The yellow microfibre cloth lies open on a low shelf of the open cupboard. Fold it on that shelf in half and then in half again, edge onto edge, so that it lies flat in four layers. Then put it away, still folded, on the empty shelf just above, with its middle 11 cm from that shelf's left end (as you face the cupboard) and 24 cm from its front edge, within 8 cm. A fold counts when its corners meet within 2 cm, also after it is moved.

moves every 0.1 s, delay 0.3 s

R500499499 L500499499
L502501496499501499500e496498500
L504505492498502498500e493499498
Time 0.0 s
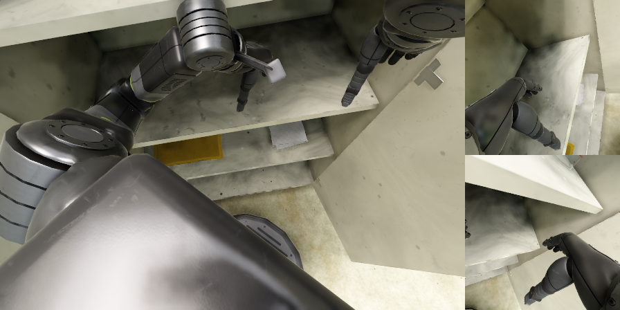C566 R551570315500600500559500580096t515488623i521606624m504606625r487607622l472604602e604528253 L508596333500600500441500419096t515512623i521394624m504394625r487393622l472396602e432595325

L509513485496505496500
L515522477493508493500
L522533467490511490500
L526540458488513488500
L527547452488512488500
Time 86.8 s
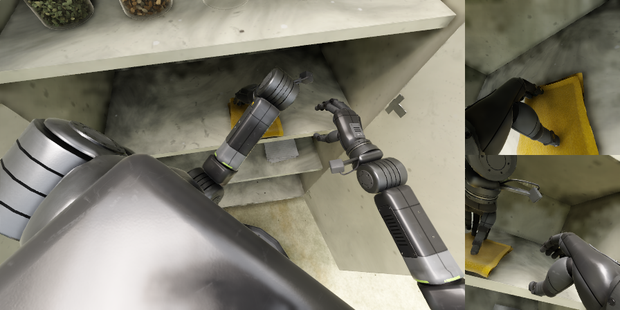C563 R561628341466572561505437577065t515507624i521586625m504587625r487587622l472589609e596612218 L515637359500600500548500412091t515507624i521403627m504399625r488399621l472400605e477625287

hold
L499500500
hold
L497501500
L493500501500499500500
L485500503500497500500i501495498
L475500506500495500500i501494497
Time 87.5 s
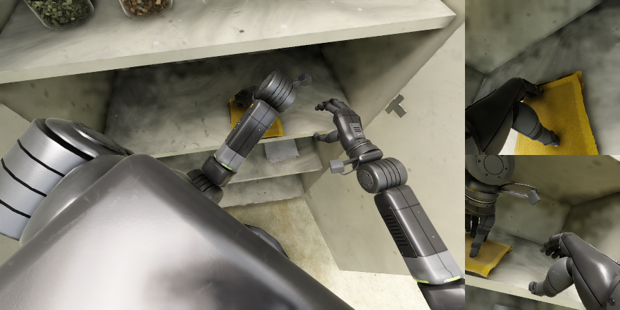C563 R561628341466572561505437577065t515507624i521586625m504587625r487587622l472589609e596612218 L514638359500600500548500412092t515508624i521403627m504399625r488399621l472400605e477625286

L466500508500493500500i501493497
L459500509500492500500i500493496
L456501510500492500500i500493496
L455500510500492501500t499500500i500494496
L456500510500492500500
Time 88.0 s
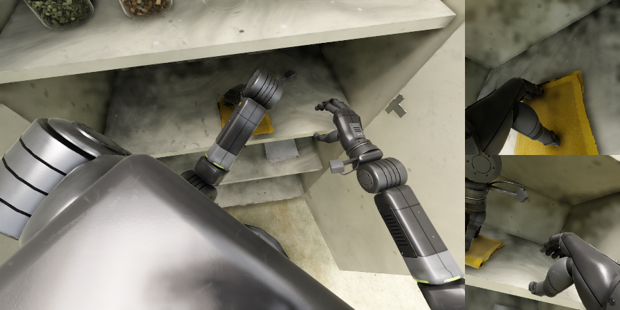C563 R561628341466572561505437577065t515507624i521586625m504587625r487587622l472589609e596612218 L502638362500600500555500417094t515508624i521399626m504399625r488399621l472400605e471627286

L455500510500492500500i500501501
L456500510500492500500i500504503
L456500510500491501500
L455500510500491501500i500503502
L455500510500491500500i500503501
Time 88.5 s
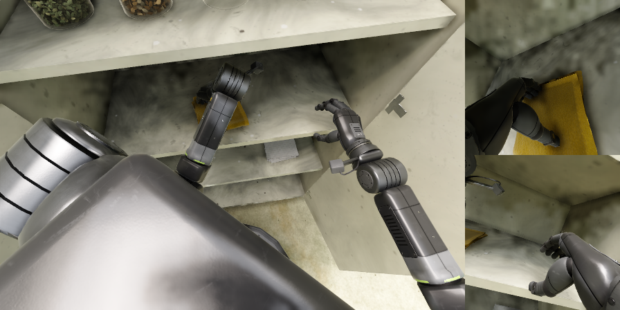C563 R561627341466572561505437577065t515507624i521586625m504587625r487587622l472589609e596612218 L481638367500600500566500425096t515508624i521396624m504399625r488399621l472400605e462627287

L456500510500492500500t500499501m500499500
L456501510500492500500
L456501510500492501500
L456500510500491501500i499501500
L456500510500491500500t500498500
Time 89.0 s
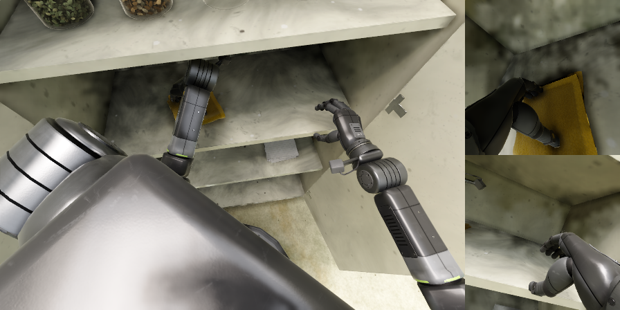C563 R561627341466572561505437577065t515507624i521586625m504587625r487587622l472589609e596612218 L459639372500600500576500435094t515508624i521399626m504399625r488399621l472400605e455627289

L455500510500492500500
L456500510500492500500
L456500510500492500500t501499500m500498500
L459500509500492500500
L462500509500492500500t500499500
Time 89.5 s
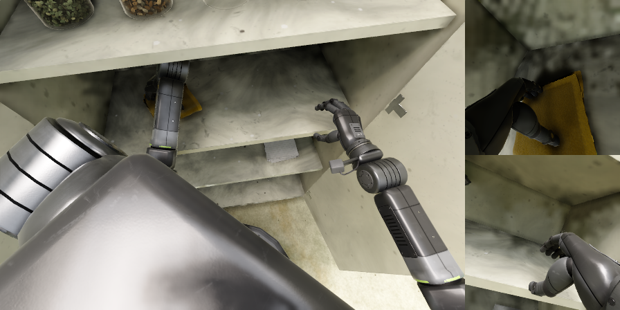C563 R561627341466572561505437577065t515507624i521586625m504587625r487587622l472589609e596612218 L437639377500600500584500446092t515507624i521400625m504399625r488399621l472400605e448625293

L470500507500494501500i501500500m499498500
L479500504500496501500
L489500502t500499501
L495500500500499500500
L500500500
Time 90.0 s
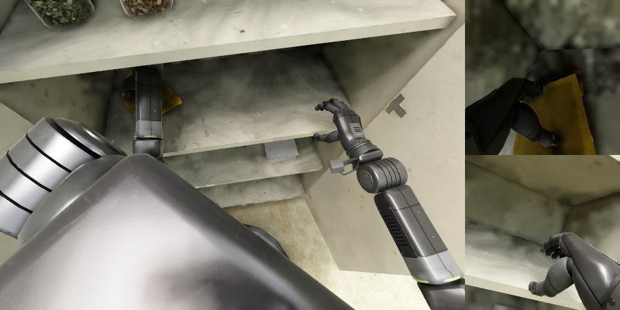C563 R561627341466572561505437577065t515507624i521586625m504587625r487587622l472589609e596612218 L420639380500600500590500456093t515507624i521399625m504399625r488399621l472400605e443622297

hold
Lt500499500m500499500
L502499499
L502494499500500501500
L503488498501500502500
L505480497502501504500
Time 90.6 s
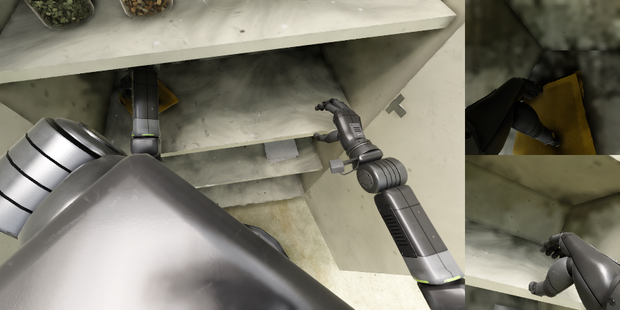C563 R561627341466572561505437577065t515507624i521586625m504587625r487587622l472589609e596612218 L419639381500600500590500457094t515507624i521399625m504399625r488399621l472400605e443622297

L508476495503502505500
L519478490504505505500t500501500m500501500
L532484484505508506500
L543490478505512506500e504510475
L548492476505514506500e503510471
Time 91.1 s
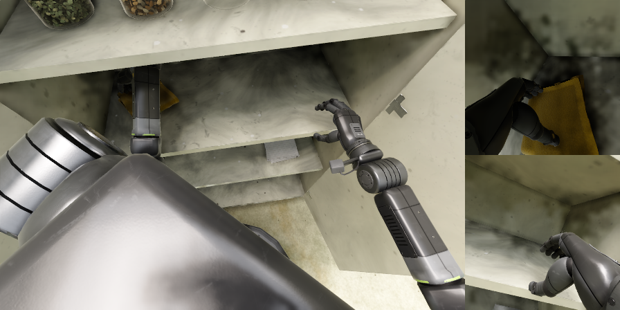C563 R561627341466572561505437577065t515507624i521586625m504587625r487587622l472589609e597612217 L422630379494600504589507455093t515507624i521399625m504398625r488399621l472400605e443622297

L550493474505515506500e503509470
L550493474506515506500e504508471
L549493474506515507500e503507473
L550494474506515506500e503505476
L550494474505515506500e503503479
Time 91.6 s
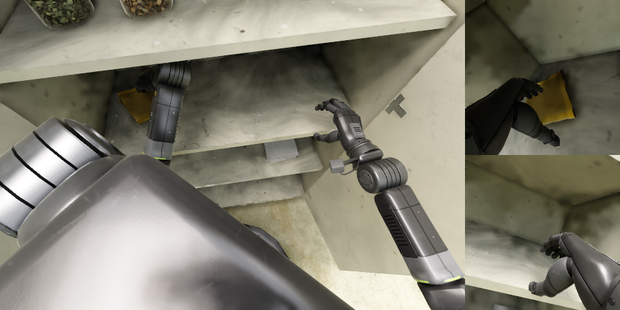C563 R561627341466572561505437577065t515507624i521586625m504587625r487587622l472589609e596612218 L444626368485598515575522437094t515508624i521399625m504399625r488399621l472400605e445627283

L549494475505515506500e503502482
L540495479504512505500e503502486
L531496484503510504500
L517498492502505502500
L507499497
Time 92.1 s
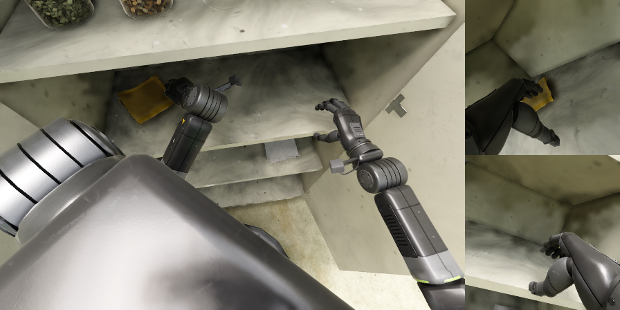C563 R561627341466572561505437577065t515507624i521586625m504587625r487587622l472589609e596612218 L467624357480594528555535424094t515508624i521399625m504399625r488399621l472400605e446629274

hold
hold
hold
hold
hold
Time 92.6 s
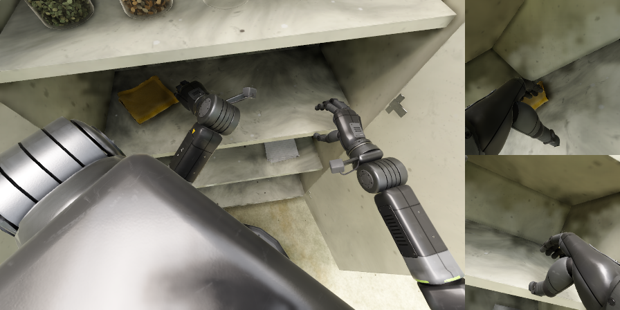C563 R561627341466572561505437577065t515507624i521586625m504587625r487587622l472589609e596612218 L471623355479593531551537422094t515508624i521399625m504399625r488399621l472400605e447629272

hold
hold
hold
hold
hold
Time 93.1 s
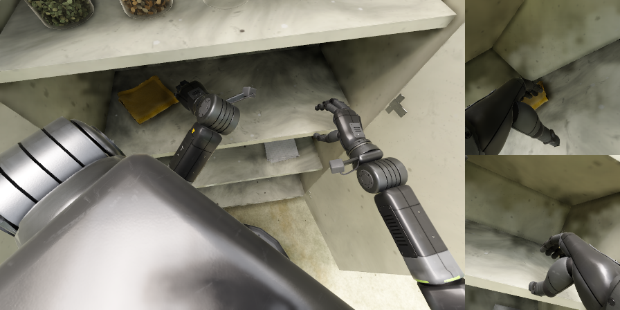C563 R561627341466572561505437577065t515507624i521586625m504587625r487587622l472589609e596612218 L471623355479593531551537422094t515508624i521399625m504399625r488399621l472400605e447629272

done
